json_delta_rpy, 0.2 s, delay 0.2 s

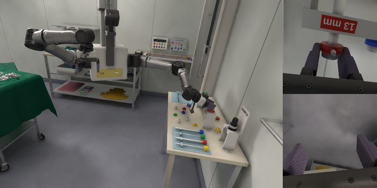R 485 -182 1184, 0 0 -100, 0 -100 0, 94. L 658 581 969, 44 82 -35, -88 47 0, 36. Base. Camera 1377 -204 1464, -84 33 -43, 33 94 7

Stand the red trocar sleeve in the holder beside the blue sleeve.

{"left": {"position": {"x": 0.1, "y": -0.2, "z": -1.6}, "grip": 0.00}}
